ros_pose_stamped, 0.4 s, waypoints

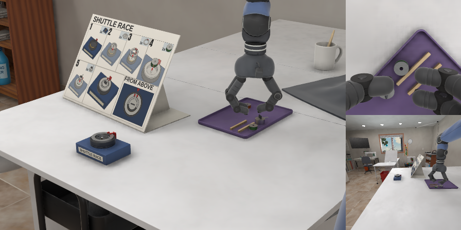R 743 -599 57, 0 1 -100, 79 62 0, 23, tips 0 -23 158, 15 23 160, -15 22 160. Base. Camera -76 735 685, 60 -71 -38, -77 -64 -1
pose: {position: {x: 0.7430, y: -0.5988, z: 0.0568}, orientation: {x: -0.437, y: -0.899, z: -0.002, w: 0.002}}
gripper: {position: 0.0230}
thumb: {thumb_x: 0.0000, thumb_y: -0.0230, thumb_z: 0.1583}
index: {index_x: 0.0152, index_y: 0.0225, index_z: 0.1597}
middle: {middle_x: -0.0152, middle_y: 0.0224, middle_z: 0.1596}
base: {forward: 0.0000, left: 0.0000, turn_left: 0.000}

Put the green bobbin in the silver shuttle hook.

pose: {position: {x: 0.7374, y: -0.5984, z: 0.0123}, orientation: {x: -0.440, y: -0.898, z: 0.000, w: 0.002}}
gripper: {position: 0.0242}
thumb: {thumb_x: 0.0000, thumb_y: -0.0240, thumb_z: 0.1583}
index: {index_x: 0.0152, index_y: 0.0220, index_z: 0.1592}
middle: {middle_x: -0.0152, middle_y: 0.0219, middle_z: 0.1592}
base: {forward: -0.0001, left: 0.0000, turn_left: -0.001}
